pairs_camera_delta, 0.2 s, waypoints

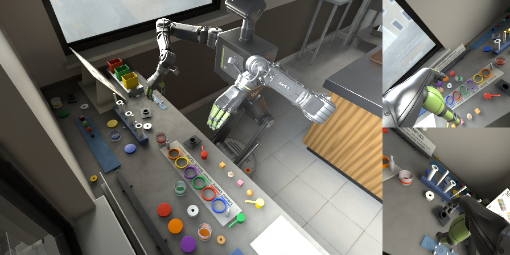R -193 -178 1308, 0 67 74, -79 45 -41, 58, tips 15 11 124, 24 84 126, 6 84 125, -10 40 66, -21 39 59. L 119 -38 877, -1 68 73, 84 -39 37, 96, tips 15 12 123, 21 -106 124, 4 -106 125, -13 -107 122, -28 -104 102. Base. Camera 962, 1 -68 -73

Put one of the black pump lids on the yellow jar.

R: position x=+35 y=+34 z=-21 rotation rx=+0.1 ry=-6.5 rz=-7.0 grip=-4 thumb thumb_x=+0 thumb_y=+4 thumb_z=+0 index index_x=+0 index_y=-1 index_z=+0 middle middle_x=+0 middle_y=-2 middle_z=+0 ring ring_x=+0 ring_y=+1 ring_z=+0 little little_x=-1 little_y=+0 little_z=+0 | L: position x=+0 y=+0 z=+0 rotation rx=+0.0 ry=+0.1 rz=+0.0 | base forward=+0 left=+0 turn_left=+0.0
